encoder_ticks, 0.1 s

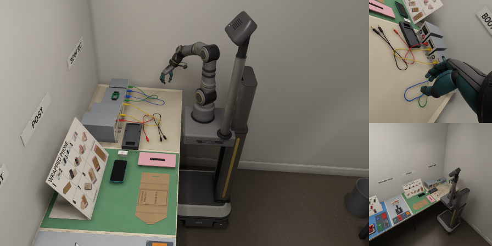R joints 54 -3 -5 124 39 63 -106, 297 -208 200, -3 -2 -100, 89 45 -4, 22, tips 13 22 104, 20 56 105, 6 57 105. Torso joints 589. Base. Camera 264 1514 1314, -5 -76 -65, -100 0 8
2663,2014,1988,3454,2496,2763,846,22,13,22,104,20,56,105,6,57,105,589,0,0,2048

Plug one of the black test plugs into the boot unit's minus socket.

2671,2010,1976,3462,2516,2781,816,22,13,22,104,20,56,106,6,56,106,589,0,0,2048
